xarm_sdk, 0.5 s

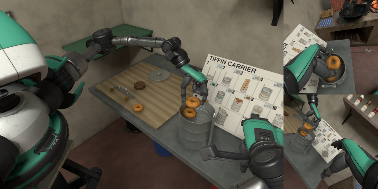R 651 38 277, 8 38 -92, 20 90 39, 96, tips 15 -12 123, 21 106 124, 4 106 125, -13 107 122, -28 104 102. L 537 273 228, -8 -33 -94, -98 22 0, 31, tips 15 -15 124, 15 -78 125, 7 -45 65, -10 -42 58, -22 -41 52. Base. Camera 483 -313 706, -19 78 -60, 98 16 -10
right.set_servo_cartesian([650.9, 37.7, 277.3, 157.3, -0.1, 167.7])
right.set_gripper_position(850)
right.move_thumb(15.0, -12.1, 123.0)
right.move_index(21.1, 105.7, 124.2)
right.move_middle(4.0, 106.3, 125.3)
right.move_ring(-12.5, 106.7, 121.6)
right.move_little(-28.1, 104.4, 102.2)
left.set_servo_cartesian([536.5, 273.3, 227.8, 179.8, -19.7, -102.5])
left.set_gripper_position(274)
left.move_thumb(14.9, -15.1, 124.0)
left.move_index(14.7, -77.5, 125.2)
left.move_middle(6.6, -44.5, 64.8)
left.move_ring(-10.0, -41.7, 57.8)
left.move_little(-21.7, -41.1, 52.2)
base.move(0.0, 0.0, 0.0)

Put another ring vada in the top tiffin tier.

right.set_servo_cartesian([651.0, 37.7, 277.7, 157.3, 0.0, 167.7])
right.move_thumb(14.9, -12.0, 123.1)
right.move_index(21.1, 105.6, 124.3)
right.move_ring(-12.6, 106.7, 121.6)
left.set_servo_cartesian([544.6, 254.4, 189.0, 180.0, -19.9, -102.3])
left.set_gripper_position(144)
left.move_thumb(15.8, -22.9, 123.4)
left.move_index(15.9, -70.2, 124.7)
left.move_middle(6.6, -44.6, 64.8)
left.move_ring(-10.1, -41.8, 57.7)
left.move_little(-21.2, -40.7, 52.3)
